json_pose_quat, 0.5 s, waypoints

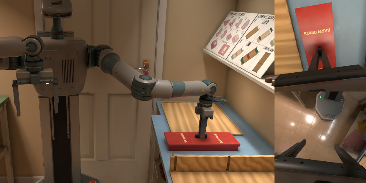R 509 -116 273, 0 0 -100, 0 100 0, 128. L 477 667 54, 0 -2 -100, 97 -25 0, 14. Base. Camera 1619 -95 694, -90 32 -30, 32 95 4
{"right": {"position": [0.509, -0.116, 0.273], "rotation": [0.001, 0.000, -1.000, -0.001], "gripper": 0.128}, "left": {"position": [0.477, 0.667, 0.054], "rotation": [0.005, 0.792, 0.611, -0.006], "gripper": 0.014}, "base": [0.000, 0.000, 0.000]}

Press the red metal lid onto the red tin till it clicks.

{"right": {"position": [0.510, -0.114, 0.274], "rotation": [0.001, 0.000, -1.000, 0.000]}, "left": {"position": [0.477, 0.666, 0.057], "rotation": [0.006, 0.792, 0.611, -0.010], "gripper": 0.000}}
